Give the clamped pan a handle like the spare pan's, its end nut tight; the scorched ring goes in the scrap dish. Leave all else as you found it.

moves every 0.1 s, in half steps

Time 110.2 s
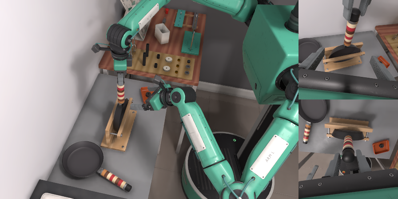C548 R481701454500600500481500598038e537629527 L501710439432557546556500583110e581708337

R502498502500386502500e496518506
R504500502500386500500
R502498502500386500500
R502498502500386500500
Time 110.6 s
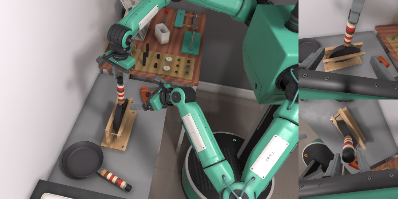C548 R481701454500600500419500558038e536633529 L502710439432557546556500583110e581708337

R502498504500388500500
R502498504500388500500e496516500
R504498502500386500500
R504498502500386500500
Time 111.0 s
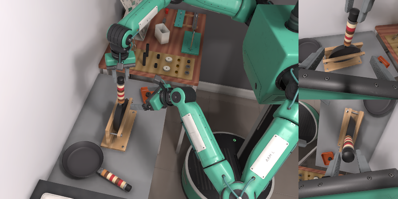C548 R481701454500600500406500466038e535636530 L502710439432557546556500583110e581708337

R502498502500386500500
R502498502500386500500
R504500502500386500500
R502498502500386502500e498508496
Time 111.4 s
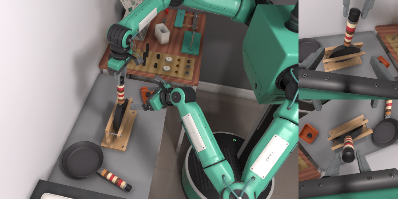C548 R481701454500600500465500406038e534640531 L501710439432557546556500583110e581708337

R502498502500388500500
R502498502500388500500
R502498502500390500500
R502498502500402500500
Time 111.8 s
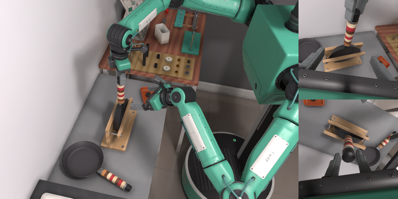C548 R481701454500600500547500412038e534642531 L501710439432557546556500583110e581708337

R504498502500424500463
R504498502500458502500
R502498502500484502500
hold
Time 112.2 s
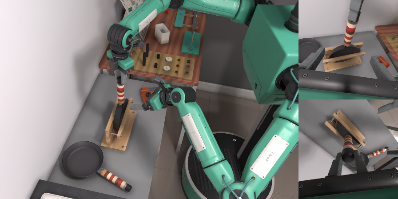C548 R481701454500600500569500428028e534643531 L502710439432557546556500583110e581708337

R502498502500506500500
R502498502500532500500
R502498502500562500500
R502498502500590500500e502488492
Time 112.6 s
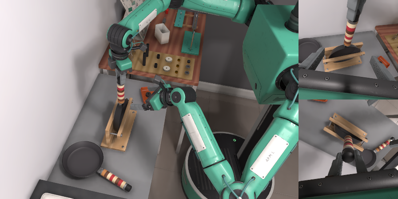C548 R481701454500600500550500413028e534642531 L502710439432557546556500583110e581708337

R502498502500606500500
R502498502500612500500
R502498502500612500500
R502498502500614500500
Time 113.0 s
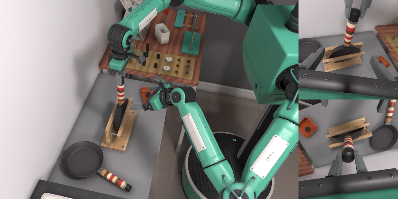C548 R481701454500600500459500409028e534639531 L502710439432557546556500583110e581708337

R502498502500614500500
R502498502500614500500
R502498502498614500500e502484490
R502498502498614500500
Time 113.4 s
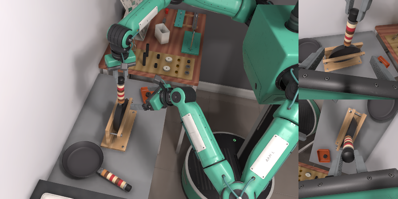C548 R481701454500600500408500462028e535636530 L502710439432557546556500583110e581708337

R502498502500614500500
R502498502500614500500
R502498502500614500500
R502498502498614500500
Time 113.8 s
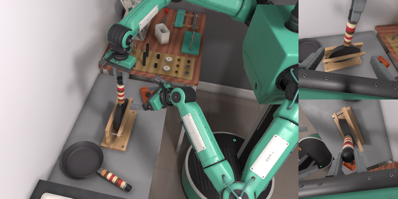C548 R481701454500600500416500554028e535633529 L502710439432557546556500583110e581708337

R502498502498616500500
R502498502500614500500e504486486
R502498502500614498500
R502498502498614500500
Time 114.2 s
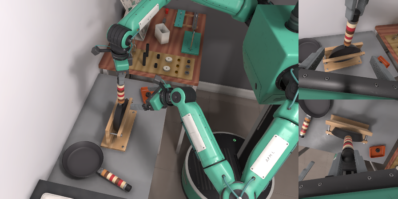C548 R481701454500600500487500599028e536630527 L502710439432557546556500583110e581708337

R502498502498614500500e506482486
R502498502498614500500
R502498502498614500500
R502498502498614500500
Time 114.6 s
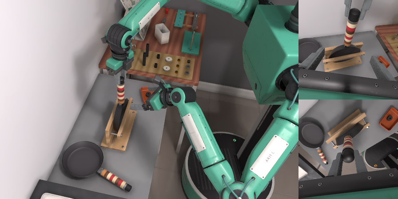C548 R481701454500600500568500574028e538625525 L502710439432557546556500583110e581708337

R502498502500614500500
R502500502500614500500
R502500502500610500500
R502498502500598500500e508482480
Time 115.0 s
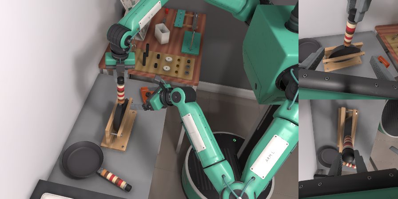C548 R481701454500600500600500508028e540621522 L502710439432557546556500583110e581708337

R502498502500578500500
R502498502500544500500
hold
hold
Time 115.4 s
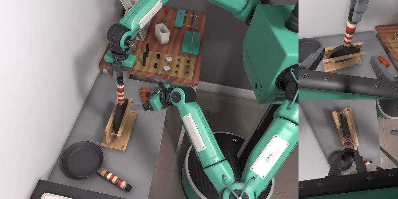C548 R481701454500600500596500472028e541618520 L502710439432557546556500583110e581708337

R502498502500500500510
hold
hold
hold
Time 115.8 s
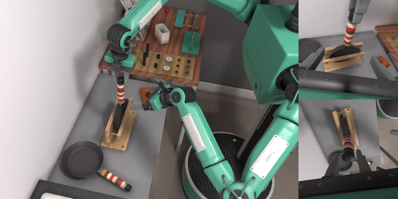C548 R481701454500600500596500472038e541618520 L501710439432557546556500583110e581708337

R504498502500494500500
R504498504500468500500
R502498504500438500500
R502500504500412500500
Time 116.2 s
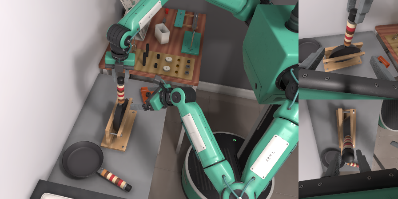C548 R481701454500600500600500504038e540620521 L502710439432557546556500583110e581708337

R502498502500396500500
R502498502500388502500
R502498502498386502500
R504498502500386500500
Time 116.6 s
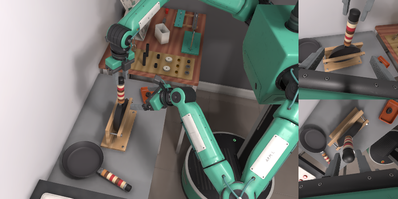C548 R481701454500600500563500577038e538625525 L502710439432557546556500583110e581708337

R504498502500386500500
R502498502500386500500e494522504
R502500502500386500500
R502498502500386500500
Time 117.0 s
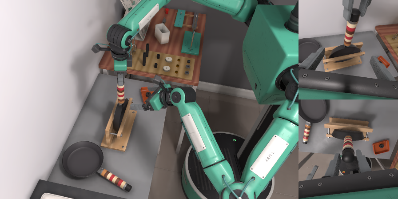C548 R481701454500600500481500598038e537629527 L502710439432557546556500583110e581708337

R502498502500386500500
R502498502500386502500
R502498502500386502500
R504498502500388500500e496516500
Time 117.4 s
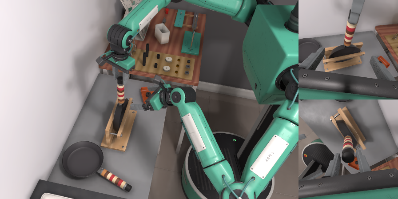C548 R481701454500600500419500558038e536633529 L501710439432557546556500583110e581708337

R504498502500386500500
R502498502500386500500
R502498502500386500500
R502498504500386500500
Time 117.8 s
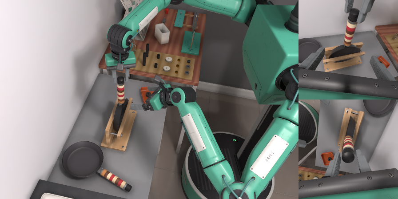C548 R481701454500600500406500466038e535637530 L501710439432557546556500583110e581708337

R502498502500386500500
R502498502500386500500e498510496
R504498502500386500500
R504498502500386500500
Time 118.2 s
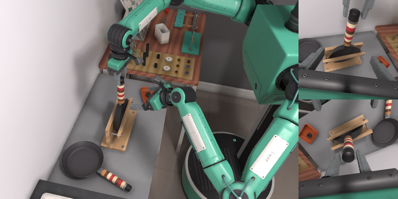C548 R481701454500600500465500406038e534639531 L502710439432557546556500583110e581708337

R502500502500388500500
R500498502500386500500
R502498502500388500500
R504498502500402502500
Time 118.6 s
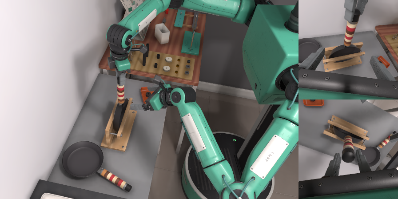C548 R481701454500600500546499411038e534642531 L501710439432557546556500583110e581708337

R504498502500422502462
R502498502500456500500
hold
R502498502500498500500
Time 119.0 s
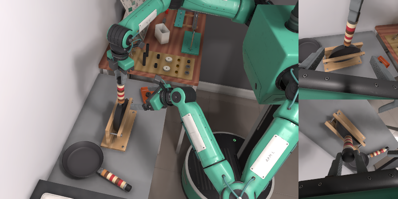C548 R481701454500600500569500428028e534643531 L502710439432557546556500583110e581708337

R502498502500506500500
R502498502500532500500
R502498502500560500500e500492490
R502498502500586500500
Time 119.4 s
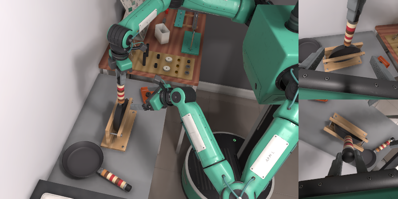C548 R481701454500600500543500409028e534642531 L502710439432557546556500583110e581708337

R502498502500604500500
R502498502500610500500
R502498502498612500500
R502498502498610500500e502488494
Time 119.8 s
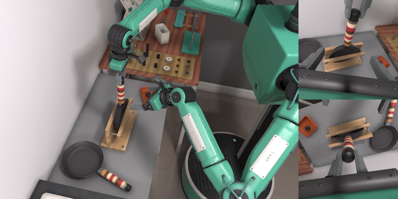C548 R481701454500600500462500408028e534640531 L501710439432557546556500583110e581708337

R502498502498610500500
R502498502498612500500
R502498502498612500500
R502498502498612500500
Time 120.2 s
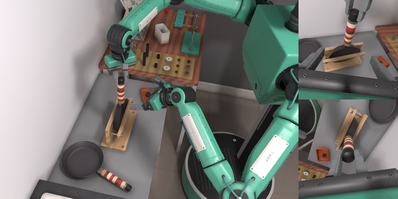C548 R481701454500600500406500467028e535637530 L501710439432557546556500583110e581708337

R502498502498610500500
R502500502500610500500e504488492
R502500502500610500500
R502500502500612500500
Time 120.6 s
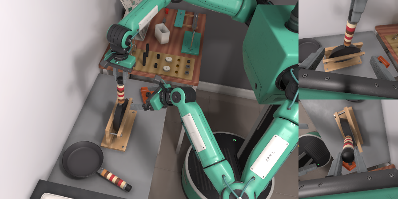C548 R481701454500600500413500548028e535634529 L502710439432557546556500583110e581708337

R502500502500612500500
R502500502500612500500
R502500502500612500500e504484486
R502500502500612500500
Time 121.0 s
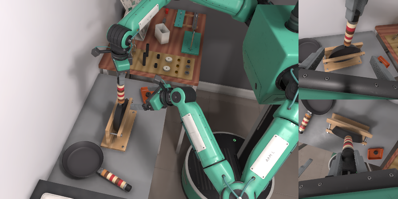C548 R481701454500600500479500598028e536630528 L502710439432557546556500583110e581708337

R502500502500610500500
R502500502500610500500
R502500502500610500500
R502500502500612500500
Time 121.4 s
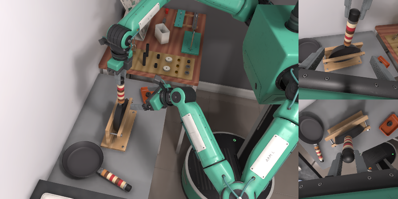C548 R481701454500600500557500582028e537627526 L501710439432557546556500583110e581708337

R502500502500616500500e508480482
R504498502498616500500
R504498502500614500500
R502498502500598500500
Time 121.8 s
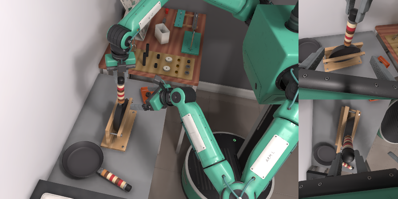C548 R481702453500600500599500514028e539622523 L501710439432557546556500583110e581708337

R502498504500578500500
R502498506500548500500
hold
hold
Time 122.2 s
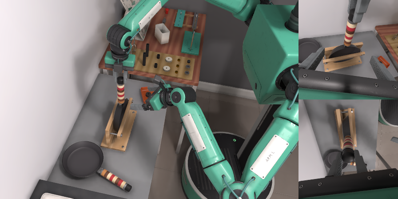C548 R481702454500600500599500487028e540620522 L502710439432557546556500583110e581708337

hold
R502498504500502500516
hold
hold
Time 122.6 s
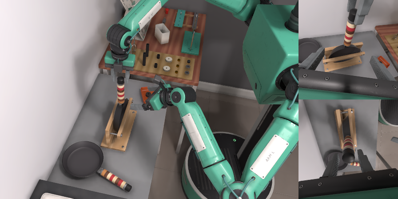C548 R481702454500600500599500486044e540620522 L502710439432557546556500583110e581708337

hold
R504492500500502500540
R504482502500502500540
R502464502500500500540
